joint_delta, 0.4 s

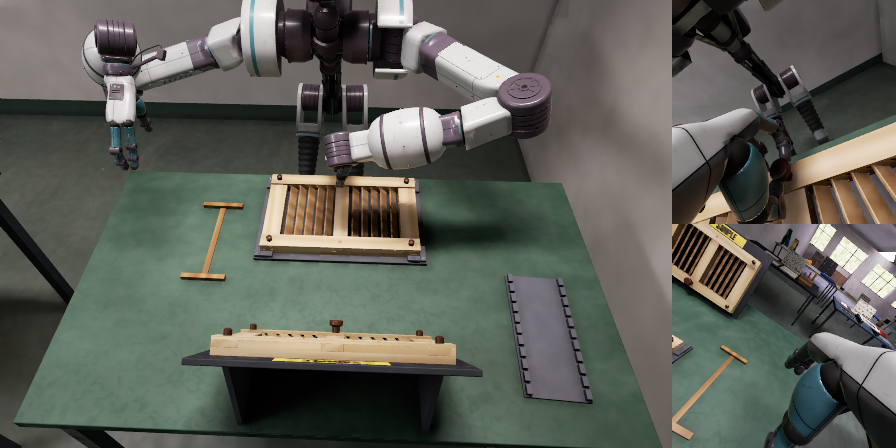R joints 32 69 37 134 77 -101 30, 501 -459 279, 0 0 -100, 100 0 0, 119, tips 21 -14 152, 30 130 154, 6 130 155. L joints 131 37 -112 131 127 -68 -91, 368 52 54, -4 0 -100, 98 18 -4, 7, tips 12 -38 133, 38 -76 136, 9 -56 86. Torso joints 377. Base. Camera 1401 79 1055, -64 -3 -76, -4 100 0

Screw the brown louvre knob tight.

Rt500500500i500500500m500500500 L500499500500499501500502t495501500i505498500m500500500 B500500500
